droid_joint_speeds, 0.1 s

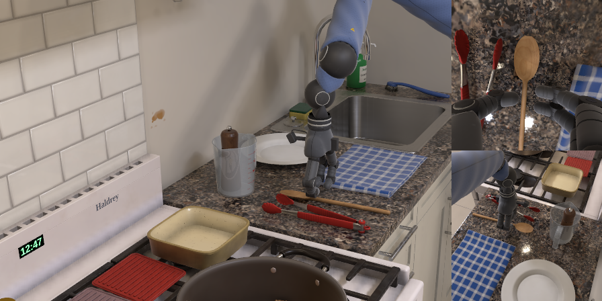R joints -21 130 1 108 -55 27 -59, 629 -630 29, 0 0 -100, -100 -7 0, 26, tips 0 -25 159, 15 24 161, -15 24 161. Torso joints 562. Camera 2146 58 789, -79 -50 -36, -53 85 -3

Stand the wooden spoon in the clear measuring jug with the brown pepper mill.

[0.00, 0.00, 0.00, 0.00, 0.00, 0.00, 0.00, 0.83, 0.000, 0.000, 0.000, 0.000, 0.000, 0.000, 0.000, 0.000, 0.000, 0.000]
